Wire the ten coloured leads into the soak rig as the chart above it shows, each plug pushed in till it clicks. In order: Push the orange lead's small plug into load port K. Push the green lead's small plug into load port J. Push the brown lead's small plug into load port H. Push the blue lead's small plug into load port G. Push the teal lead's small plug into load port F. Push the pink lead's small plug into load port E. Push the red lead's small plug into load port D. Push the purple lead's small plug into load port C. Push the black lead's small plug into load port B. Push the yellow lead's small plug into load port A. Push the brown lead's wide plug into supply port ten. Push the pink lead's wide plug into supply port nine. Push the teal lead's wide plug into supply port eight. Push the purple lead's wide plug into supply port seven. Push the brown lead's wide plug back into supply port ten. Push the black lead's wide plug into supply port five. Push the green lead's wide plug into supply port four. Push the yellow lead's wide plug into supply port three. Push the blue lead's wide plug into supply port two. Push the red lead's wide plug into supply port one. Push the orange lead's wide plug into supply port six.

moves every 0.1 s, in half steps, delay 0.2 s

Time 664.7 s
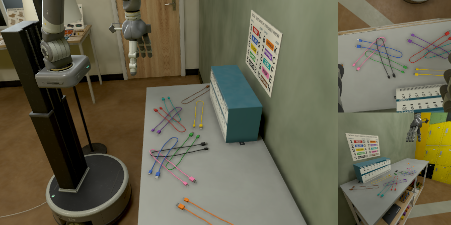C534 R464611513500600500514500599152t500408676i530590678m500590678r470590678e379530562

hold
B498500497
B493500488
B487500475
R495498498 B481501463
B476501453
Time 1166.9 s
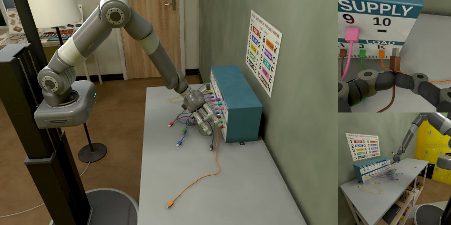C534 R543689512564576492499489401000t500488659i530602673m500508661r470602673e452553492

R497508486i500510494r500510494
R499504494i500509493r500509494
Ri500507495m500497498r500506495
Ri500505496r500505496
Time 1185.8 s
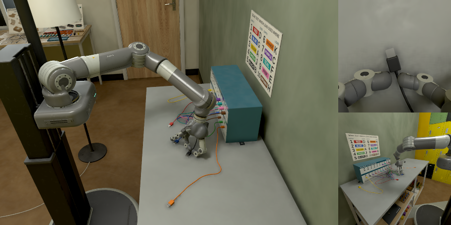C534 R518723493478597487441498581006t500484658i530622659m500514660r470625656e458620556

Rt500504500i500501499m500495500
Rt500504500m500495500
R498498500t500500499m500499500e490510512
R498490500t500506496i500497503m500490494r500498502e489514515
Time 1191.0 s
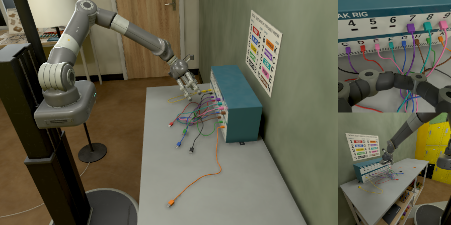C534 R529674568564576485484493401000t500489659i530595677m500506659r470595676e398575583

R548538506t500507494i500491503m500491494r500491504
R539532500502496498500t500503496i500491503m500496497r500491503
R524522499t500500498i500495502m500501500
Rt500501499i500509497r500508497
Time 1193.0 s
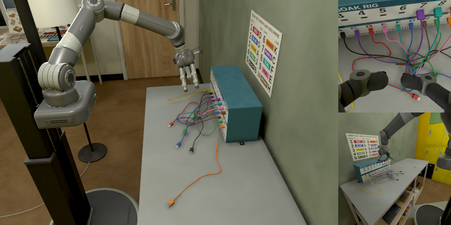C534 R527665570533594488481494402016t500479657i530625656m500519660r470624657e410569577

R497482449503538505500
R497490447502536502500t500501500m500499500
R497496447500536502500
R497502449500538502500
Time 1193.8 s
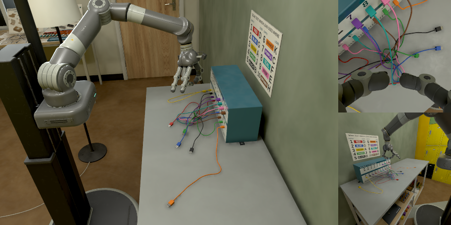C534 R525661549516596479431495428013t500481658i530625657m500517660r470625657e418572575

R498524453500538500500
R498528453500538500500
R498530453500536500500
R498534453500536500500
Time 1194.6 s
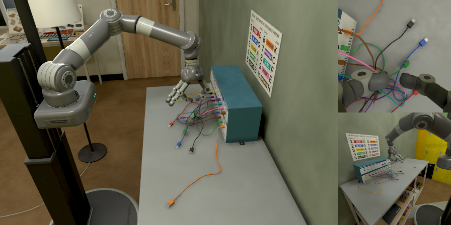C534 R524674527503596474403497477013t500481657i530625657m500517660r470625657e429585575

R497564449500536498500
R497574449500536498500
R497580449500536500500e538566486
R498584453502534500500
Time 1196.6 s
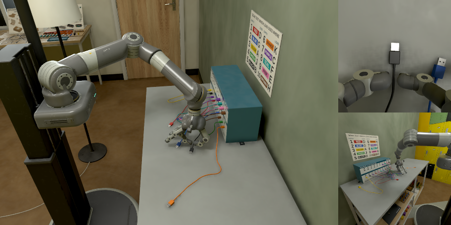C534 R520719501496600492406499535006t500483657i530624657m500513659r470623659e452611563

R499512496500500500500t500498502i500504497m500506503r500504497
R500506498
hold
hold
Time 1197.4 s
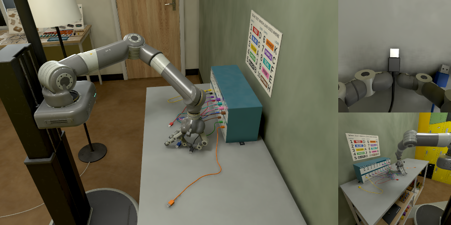C534 R519722500496600493406498535002t500486658i530624658m500512660r470623659e453612562

R500496500t500504500m500494500
R500490500t500504500
R500484502493500504500t500503498m500494497
R500480502481500508500t500505496i500498502m500491494r500499501e479526525
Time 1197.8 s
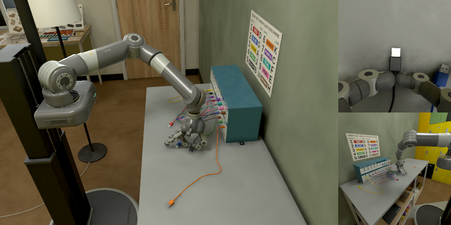C534 R519721500496600493406498535000t500489659i530624658m500509662r470623659e453611562

R501484504479500507500t500506496i500495504m500490494r500496503e479528525
R500494502488500503500i500494505m500491494r500495504
R502498498496500501500t500505497m500492495
Ri500495503r500495503
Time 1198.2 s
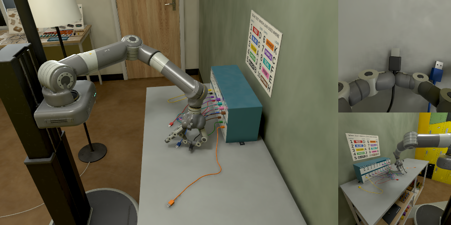C534 R519718500492598482406499535000t500489659i530620661m500509662r470620661e450614566

Ri500496503r500496503
Ri500496503r500495503
R498482502498496500500i500497502
R499456504498488502500
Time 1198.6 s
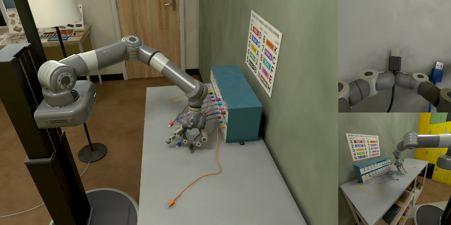C534 R519718500492598481406499535000t500489659i530615665m500509662r470615665e450615566

R501436512497480503500
R500424518492476502500
R502420528490470502500i500501500r500501500
R502424536491466504500i500502499r500502499
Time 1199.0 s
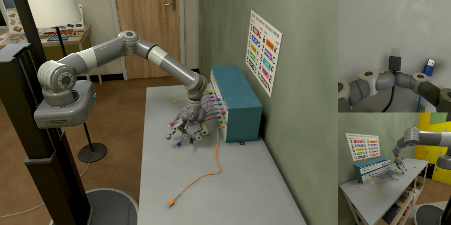C534 R519707502493597478403498524000t500489659i530612667m500509662r470612667e447609568

R502430538488466503500i500502499r500502499
R503436540488466501500i500502499r500502499
R503444544490466500500i500502498r500502498
R504450546490466500500i500502498
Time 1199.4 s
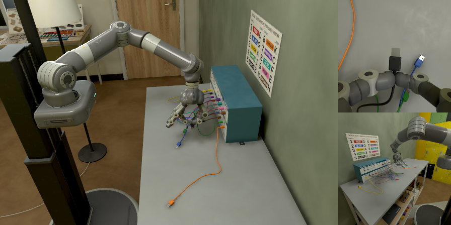C534 R520690509499595469400498499000t500489659i530614665m500509662r470614666e438599574

R504458548490466500500i500503497r500501499e452486525
R504462548489464498500i500501499e450492525
R505468550489464498500e450490523
R505472550489466496500
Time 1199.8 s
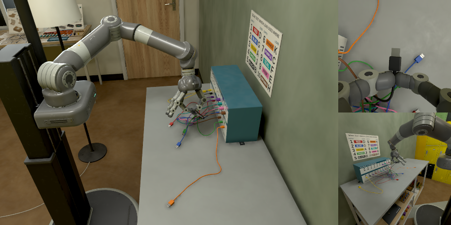C534 R521680520508592463404497472000t500489659i530617663m500509662r470616664e427593580

R507476550489466496500
R507480552491466496500
R507484552492466493500m500491495
R506486554492466493500t500506496i500498501m500490494r500499501
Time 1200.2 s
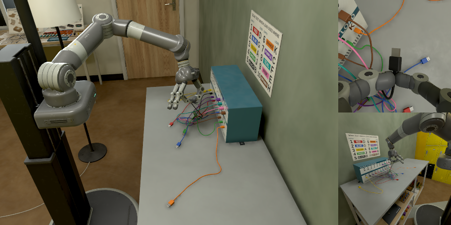C534 R523673531521589459415496447000t500489659i530617663m500509662r470616664e416591585

R506488556492464493500i500498502r500498501
R506492556492464493500i500498502r500498502
R506496556492466491500t500505497i500499501m500492495r500499500
R506498556494466491500i500500499r500501499
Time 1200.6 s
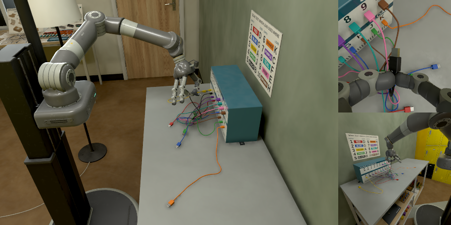C534 R524670543536585462433496426000t500489659i530615664m500509662r470614665e406589587

R505502560494466491500i500501499
R505508562494464491500r500502499
R510512563496464491500i500502499
R511518561498466490500
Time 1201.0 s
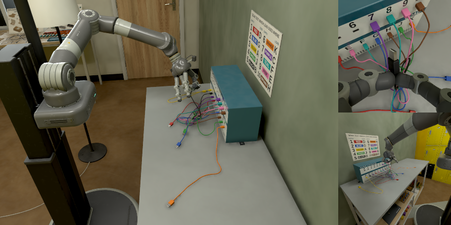C534 R526671557551580469454495411000t500489659i530615664m500509662r470615664e398587589

R522526555498466490500
R534532546498466490500
R545536527500472490500
R550538512501480494500
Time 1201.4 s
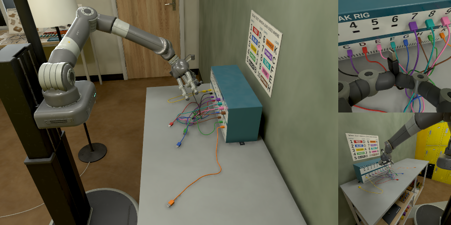C534 R530675570563576482479494402000t500489659i530617664m500509662r470616664e396584588

R546536502501488496500
R537530502502494498500
R523518501
R508506498502498500500
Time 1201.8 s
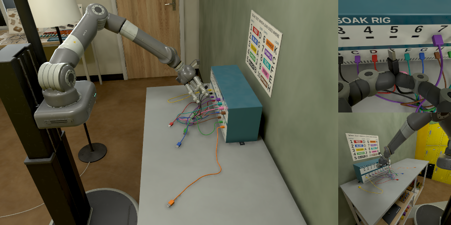C534 R541683573568573490492494401000t500489659i530617664m500509662r470616664e409580583

Ri500499501
R500498498i500498502r500498501
Ri500497502r500497502
R500502500i500499500r500497502
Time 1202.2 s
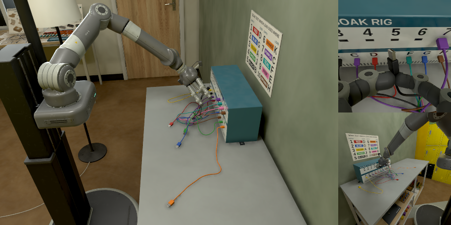C534 R542685573568573491493495400000t500489659i530616664m500509662r470616664e413579581

R502506498495500495500r500496503
R503510495490500490500i500495503r500494504
R502512500487500488500i500492505r500493504
R503510497489500488500t500504498i500493504m500494497r500496502
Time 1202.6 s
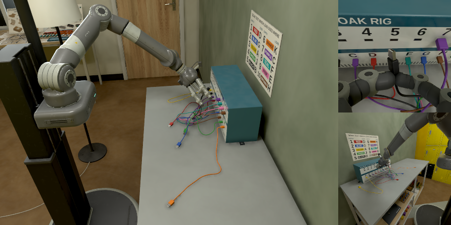C534 R543686572570571490493492401000t500489659i530614665m500509662r470612667e413581582

R502506498494500491500i500498501r500501500
Ri500501499
Ri500503499m500494496r500502499
Ri500503499r500501499
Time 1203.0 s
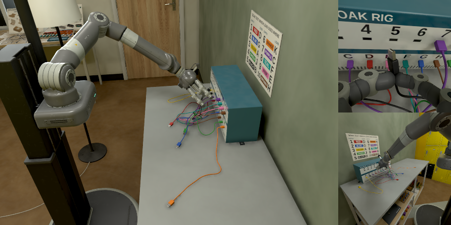C534 R543688572574565485492487401000t500489659i530607669m500509662r470608669e408590587

Rt500503498i500503498m500495497r500503498
Ri500503498r500505497
Ri500504497r500505496
R493492497500502502500i500505497r500504497
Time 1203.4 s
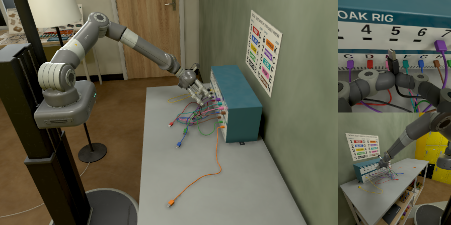C534 R543687572575565485492487401000t500489659i530611667m500509662r470611668e408591587

R485482495505506505500i500504497r500504497
R475472487510512508500i500503497r500504497
R464464477511518512500i500502498
R459460462511522512500i500503498r500502498
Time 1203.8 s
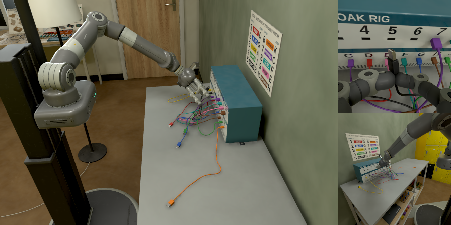C534 R541685571572567485489489401000t500489659i530616664m500509662r470617664e406590588

R458462446511528512500m500496497
R463470434509532512500i500501499
R471480433505534513500r500501499
R478488437503536512500
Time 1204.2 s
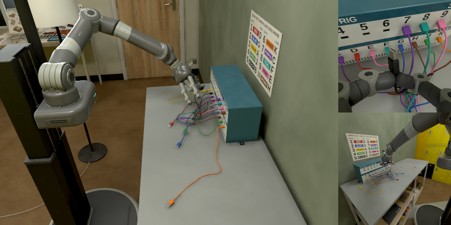C534 R532677562563575478472496404000t500489659i530619661m500509662r470619662e399585588

R483492440504536509500i500501499
R485496442504536507500
R490498445504536507500
R493500448504536507500
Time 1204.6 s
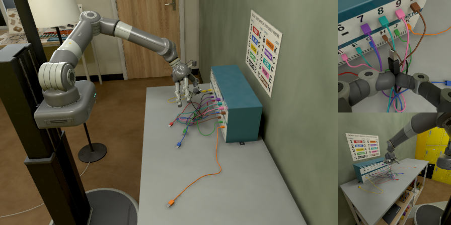C534 R527674548550580467448497415000t500489659i530619661m500509662r470619661e399589589

R493502450506534507500
R493506450506534507500
R496508452505536505500
R496512454507536505500
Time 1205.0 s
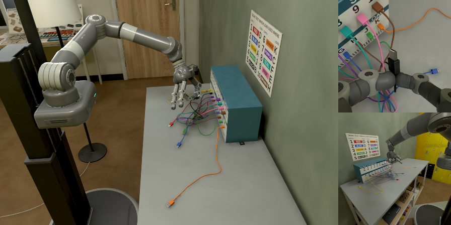C534 R524675536535584459427497432000t500489659i530620661m500509662r470620661e406593589

R497514456507534505500
R496516454507534505500
R497520456507534505500
R499522457507534503500
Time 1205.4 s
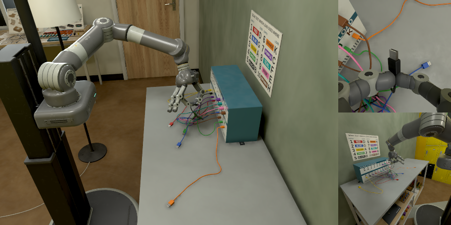C534 R523677526521587455411497454000t500489659i530620661m500509662r470620661e415597586

R499524457509534502500
R497526458509534502500
R499528459508534500500
R499530459508536500500
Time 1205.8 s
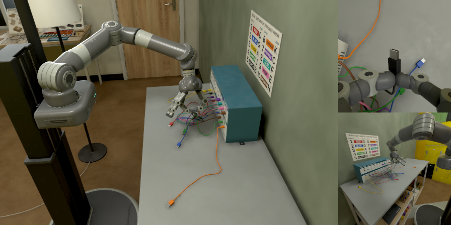C534 R522683516507590457402498479000t500489659i530620661m500509662r470620661e426600582

R498532462508534500500
R498538462508534498500
R498542464510534498500
R497548466510534498500
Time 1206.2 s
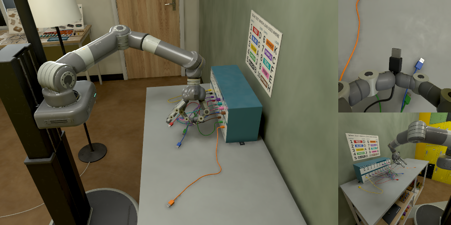C534 R522690508496592462400498506000t500489659i530620661m500509662r470620661e436604576

R495556466510534498500
R496562470509532496500
R495570477509530496500
R494568483507524496500
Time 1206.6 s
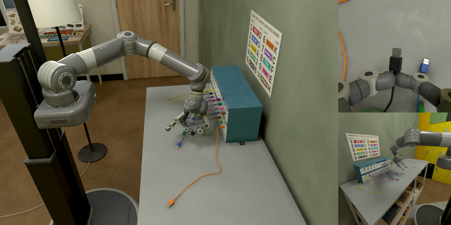C534 R521702500488595471405498533000t500489659i530620661m500509661r470620661e445610570

R495560487505516497500
R498550490503510497500
R499538494e503532495
R497524497
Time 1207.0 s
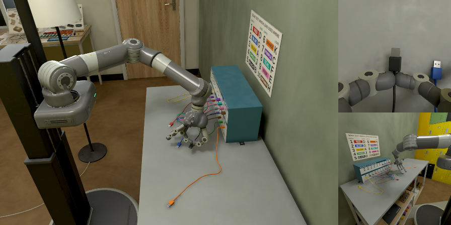C534 R519716497486596478412498548000t500489659i530620661m500509661r470620661e451618565

R498510498502500500500
hold
hold
hold
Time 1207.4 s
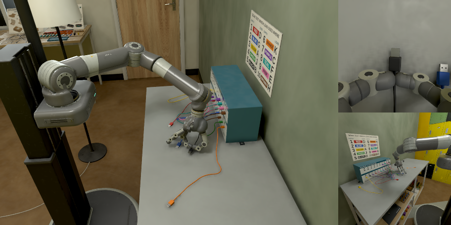C534 R519721496486597479413498549000t500489659i530620661m500509661r470620661e452623564

R500506498
R499512496
R499514494
R499510496
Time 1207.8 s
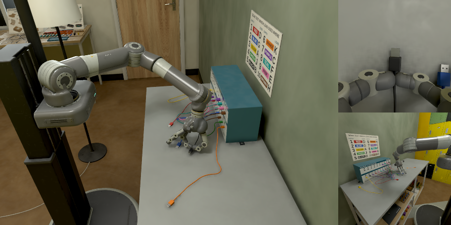C534 R519722496486597479413498549000t500489659i530620661m500509661r470620661e452623564

hold
R498504498498500498500t500502499r500499501
hold
hold
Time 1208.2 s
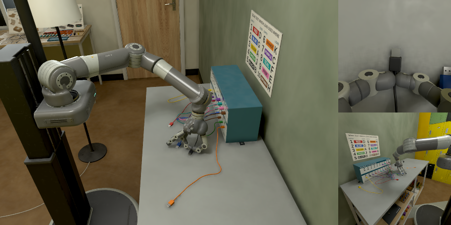C534 R519723495485597479413497550000t500489659i530620661m500509661r470621660e453623563

Rt500503498m500494497
Rt500505497i500499501m500491496r500497502
Ri500498502r500496503
hold
Ri500498502m500492496r500497503
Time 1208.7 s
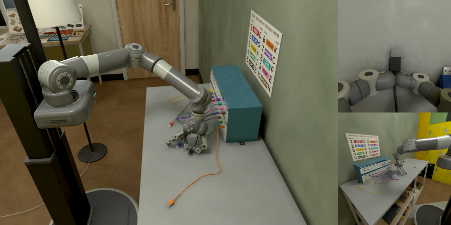C534 R519723495485597479413497550000t500489659i530619661m500509661r470621660e453624563

hold
Rr500496504
Ri500499501
Rr500496503
Rr500499501
Ri500501499
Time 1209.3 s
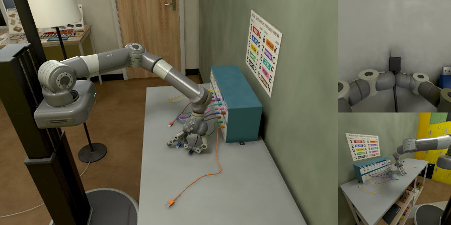C534 R519723495485597480413497550000t500489659i530617663m500509661r470621661e453623563

R498498500r500498502
R498492500r500499501
R500482500i500499500
R500476500i500498501
R500484498i500497502r500499501
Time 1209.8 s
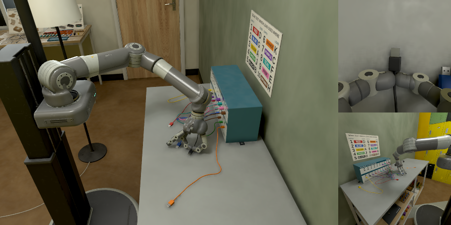C534 R519722495485597479413498550000t500489659i530618663m500509661r470620661e452623563

Ri500497502r500498501
Ri500497502r500498502
Ri500498502
R500498502i500498501r500496503
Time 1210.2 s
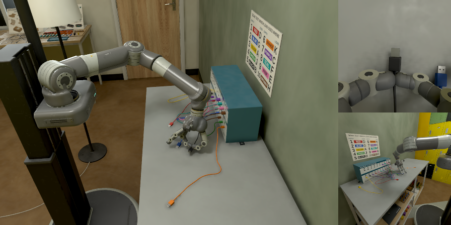C534 R519719495486597478413498549000t500489659i530615664m500509661r470620661e452621564

R500488502500498500500r500498502
R500478502498498500500i500499501
R501474504497496503500r500499501
R503474505497492503500r500500499
R504474507495490503500r500501499
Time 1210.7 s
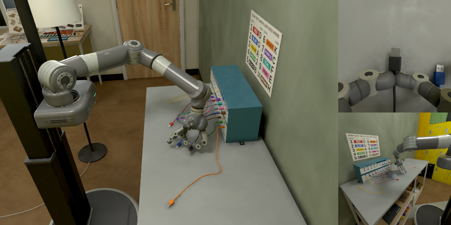C534 R519716495486597478413499549000t500489659i530612666m500509661r470616664e451620565

R502476510493490504500
R503476512493490504500
R504476511493488504500
R504474511493486504500
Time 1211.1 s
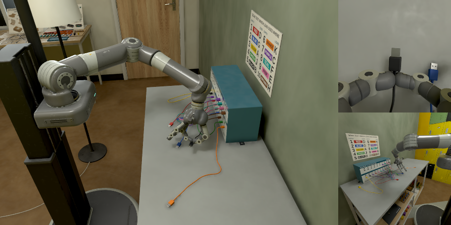C534 R520711497486595474410499543000t500489659i530612667m500509661r470613666e449617567

R504476511493486504500
R504478511490486502500
R503480512490488502500
R502488508494492501500
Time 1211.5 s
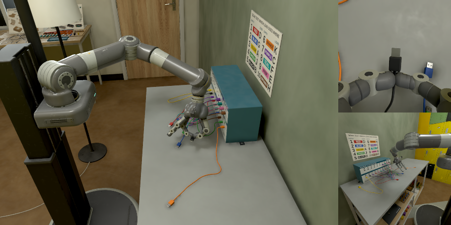C534 R521705500486593466406498533000t500489659i530612667m500509661r470614666e446615569

hold
hold
hold
hold
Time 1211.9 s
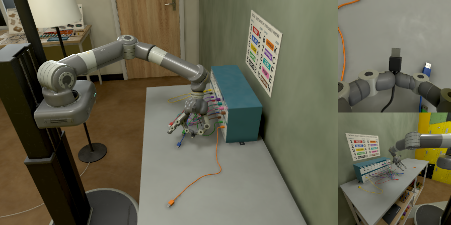C534 R521702501488591461404499527000t500489659i530612667m500509661r470614666e444616572

hold
R498502498
hold
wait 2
R499512494506508499500
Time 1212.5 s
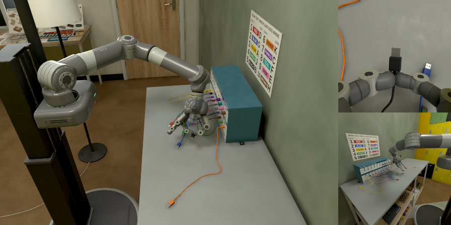C534 R521702501488591461404499527000t500489659i530612667m500509661r470614666e444616572

R497528488512518497500
R496544482513522495500
R494554483515524495500i500501499r500504497
R495552485513522495500r500505496
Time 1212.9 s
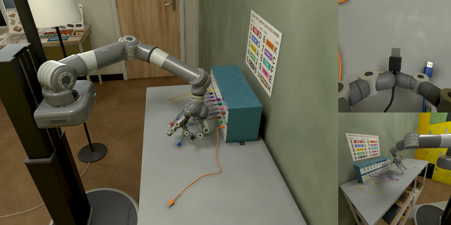C534 R521707499486593467406499535000t500489659i530612667m500509661r470614666e446616569

R495548487509516494500i500502498
R496542491505508497500i500502498
R497530495503504497500i500503498r500503497e503522495
R497520497i500502499
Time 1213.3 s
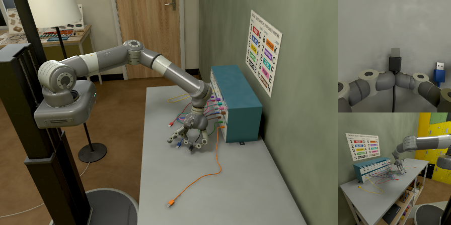C534 R519718496486596477413498548000t500489659i530613666m500509661r470616664e451620565

R497514497r500505496
R497512497t500502498i500502499m500495497r500504497
R497510497t500498499i500506495m500501498
R498506498t500495499i500508493m500505499r500502499
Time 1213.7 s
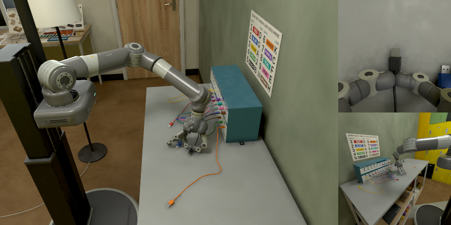C534 R519722496485597479413498550000t500489659i530616664m500509661r470618663e452623563

Rt500495499r500502498
Rm500504500r500502498
Rr500503497
Rr500504497
